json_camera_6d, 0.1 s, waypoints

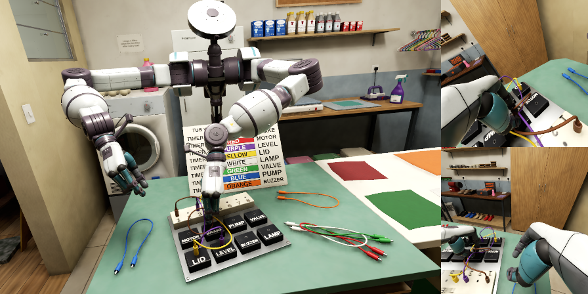R -247 127 751, 55 76 35, 11 35 -93, 14, tips 22 34 153, 23 82 155, 8 54 93. L -36 216 755, -5 96 28, -10 -29 95, 0, tips 21 -46 153, 24 -73 155, 9 -55 78. Base. Camera 536, -7 -93 -35
{"right": {"position": [-0.247, 0.127, 0.751], "rotation": [0.826, -0.553, -0.111, 0.108, 0.348, -0.931], "gripper": 0.014, "thumb": [0.022, 0.034, 0.153], "index": [0.023, 0.082, 0.155], "middle": [0.008, 0.054, 0.093]}, "left": {"position": [-0.036, 0.216, 0.755], "rotation": [-0.994, -0.017, -0.108, -0.098, -0.287, 0.953], "gripper": 0.000, "thumb": [0.021, -0.046, 0.153], "index": [0.024, -0.073, 0.155], "middle": [0.009, -0.055, 0.078]}, "base": [0.000, 0.000, 0.000]}

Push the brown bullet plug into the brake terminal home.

{"right": {"position": [-0.247, 0.127, 0.751], "rotation": [0.823, -0.557, -0.107, 0.114, 0.347, -0.931], "gripper": 0.014, "thumb": [0.022, 0.034, 0.153], "index": [0.023, 0.083, 0.154], "middle": [0.008, 0.054, 0.092]}, "left": {"position": [-0.027, 0.216, 0.754], "rotation": [-0.994, -0.016, -0.107, -0.098, -0.292, 0.951], "gripper": 0.000, "thumb": [0.023, -0.065, 0.146], "index": [0.028, -0.052, 0.147], "middle": [0.009, -0.055, 0.078]}, "base": [0.000, -0.001, 0.000]}
